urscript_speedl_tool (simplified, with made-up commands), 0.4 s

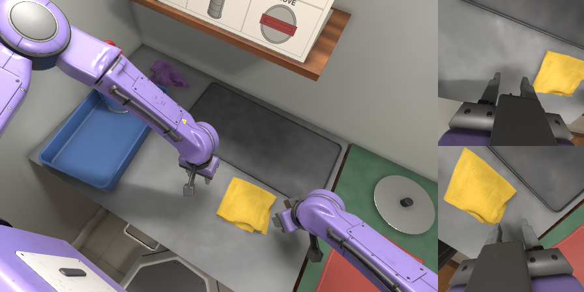R 212 724 144, -8 99 14, 93 2 36, 44. L -27 712 262, 0 100 0, 92 0 -39, 45. Base. Camera 798, 4 89 45, 100 -4 0

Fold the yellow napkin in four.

right: speedl(in_tool([0.032, -0.022, 0.020, 0.00, -0.09, 0.67]), a=5)
right: rq_move(136)
left: speedl(in_tool([-0.001, -0.002, 0.000, -0.01, 0.00, 0.00]), a=5)
left: rq_move(133)
set_base([0.000, 0.000, 0.000])
